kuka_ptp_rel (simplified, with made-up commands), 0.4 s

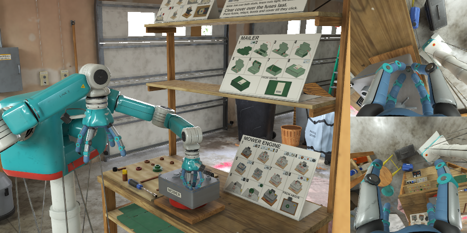R joints 73 75 -39 111 107 -113 -33, 388 -326 443, 0 1 -100, 0 100 1, 126, tips 0 -73 123, 72 0 123, 0 72 123, -72 0 123. L joints 67 29 -64 71 72 -87 139, 530 135 162, 0 0 -100, -6 -100 0, 20, tips 0 17 123, 17 0 123, 0 -17 123, -17 0 123. Torso joints 639. Base. Camera 906 -1187 751, -31 93 -21, 95 32 -2

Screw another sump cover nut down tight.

L: PTP_REL {A1 -0.70, A2 -0.46, A3 0.84, A4 -0.61, A5 -0.87, A6 -0.22, A7 23.92}
L: GRIP(20.7)
